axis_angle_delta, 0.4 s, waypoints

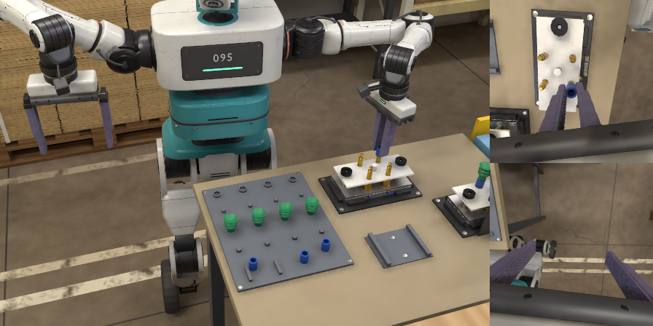R 370 -348 256, 0 0 -100, 0 -100 0, 128. L 301 391 102, 0 0 -100, -95 -33 0, 19. Base. Camera 1365 -159 991, -76 14 -64, 17 99 1

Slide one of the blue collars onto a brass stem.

left position: 0.0 0.0 -1.0; rotation: -0.69 -0.45 -0.57 0.1; gripper: 0.0
base: 0.0 0.0 0.0
